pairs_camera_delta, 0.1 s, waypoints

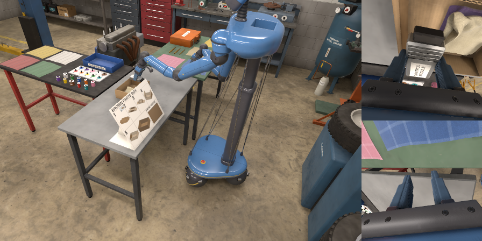R 101 -513 2268, -46 61 64, 80 61 -1, 37. L -364 -359 1982, -40 62 68, -40 55 -73, 55. Base. Camera 1093, 6 -78 -62

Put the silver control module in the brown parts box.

R: position x=+1 y=+0 z=+0 rotation rx=+0.1 ry=+0.1 rz=-0.2 | L: position x=+1 y=+19 z=+10 rotation rx=-0.1 ry=+0.2 rz=+0.2 grip=-10 | base forward=+0 left=+0 turn_left=+0.0
